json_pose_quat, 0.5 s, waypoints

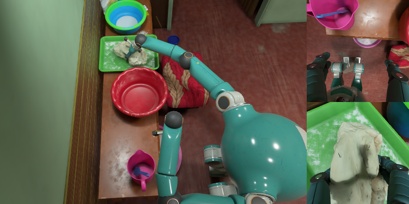R 625 -772 47, 33 -36 -87, -56 -82 12, 67, tips 0 -39 148, 12 45 148, -12 44 148. L 431 -86 240, 0 0 -100, 0 -100 0, 126, tips 0 75 145, 12 -74 147, -12 -74 147. Camera 530 312 1382, -2 -47 -88, -100 5 0
{"right": {"position": [0.625, -0.772, 0.047], "rotation": [0.130, 0.929, -0.271, 0.217], "gripper": 0.067, "thumb": [0.000, -0.039, 0.148], "index": [0.012, 0.045, 0.148], "middle": [-0.012, 0.044, 0.148]}, "left": {"position": [0.431, -0.086, 0.240], "rotation": [0.001, 1.000, 0.000, 0.000], "gripper": 0.126, "thumb": [0.000, 0.075, 0.145], "index": [0.012, -0.074, 0.147], "middle": [-0.012, -0.074, 0.147]}}

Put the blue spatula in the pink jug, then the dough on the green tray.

{"right": {"position": [0.625, -0.772, 0.043], "rotation": [0.129, 0.929, -0.270, 0.217], "gripper": 0.105, "thumb": [0.000, -0.062, 0.146], "index": [0.012, 0.060, 0.147], "middle": [-0.012, 0.061, 0.146]}, "left": {"position": [0.431, -0.086, 0.241]}}
